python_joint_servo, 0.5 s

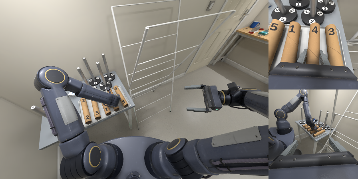R joints 53 1 3 110 42 99 36, 306 -287 1020, 24 91 -33, 97 -19 17, 110. L joints 11 49 26 123 61 -60 131, 489 177 747, 57 26 -78, 41 -91 0, 41. Torso joints 412. Camera 48 -2 1420, 62 -1 -78, -2 -100 0
right.servo_j([0.924, 0.021, 0.059, 1.928, 0.735, 1.726, 0.628])
right.gripper.move(0.110)
left.servo_j([0.188, 0.859, 0.460, 2.140, 1.068, -1.045, 2.291])
left.gripper.move(0.041)
torso.move(0.412)

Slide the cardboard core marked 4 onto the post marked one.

right.servo_j([0.924, 0.019, 0.059, 1.928, 0.735, 1.728, 0.630])
left.servo_j([0.183, 0.731, 0.522, 2.152, 1.214, -1.026, 2.166])
left.gripper.move(0.038)
torso.move(0.411)
